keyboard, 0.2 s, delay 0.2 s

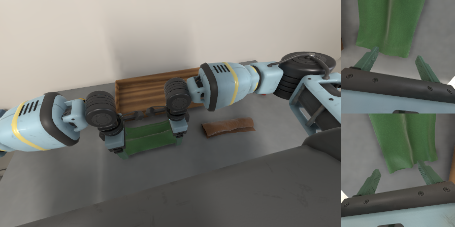R 17 456 264, 0 100 0, -25 0 97, 86. L -175 456 210, 0 100 0, 24 0 -97, 86. Base. Head -14 52. Camera 501, 0 78 62, 100 0 0

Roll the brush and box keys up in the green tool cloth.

R> f1 L> f1
